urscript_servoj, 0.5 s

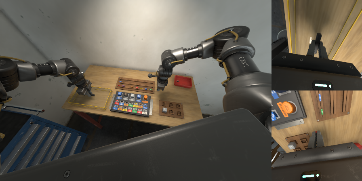R joints 92 38 -119 109 -63 -10 -88, 477 -292 63, 4 -3 -100, 92 -39 5, 4. L joints 91 22 -126 78 -55 8 35, 583 249 35, 0 0 -100, 92 -39 0, 13. Torso joints 885. Base. Head -14 56. Camera 120 -18 659, 54 -14 -83, -24 -97 0
servoj([1.6107, 0.6694, -2.0834, 1.9007, -1.1080, -0.1752, -1.5430]) # right
rq_move(246) # right
servoj([1.5901, 0.3814, -2.2071, 1.3563, -0.9560, 0.1424, 0.6096]) # left
rq_move(224) # left
set_torso([0.885])
set_base([0.000, 0.000, 0.0000])
set_head([-0.2450, 0.9763])

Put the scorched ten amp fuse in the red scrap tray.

servoj([1.6491, 0.8562, -2.1564, 1.6711, -1.0305, -0.0806, -1.9400]) # right
rq_move(255) # right
servoj([1.5900, 0.3814, -2.2071, 1.3569, -0.9561, 0.1416, 0.6102]) # left
rq_move(255) # left
set_torso([0.886])
set_base([0.000, 0.000, 0.0001])
